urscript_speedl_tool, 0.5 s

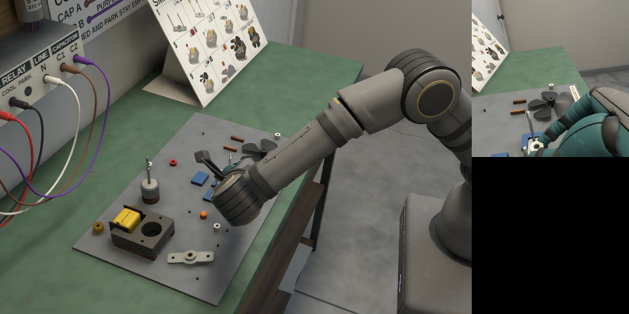R -3 648 741, -52 63 58, 75 0 66, 2, tips 13 29 105, 13 49 107, 6 37 56. Base. Camera 1608, 2 63 77, 100 -3 0

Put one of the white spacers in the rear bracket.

speedl(in_tool([0.021, 0.018, 0.037, -0.04, 0.01, -0.03]), a=5)
rq_move(254)
set_thumb([0.000, 0.000, 0.000])
set_index([0.000, 0.000, 0.000])
set_middle([0.000, 0.000, 0.000])
set_base([0.000, 0.000, 0.000])
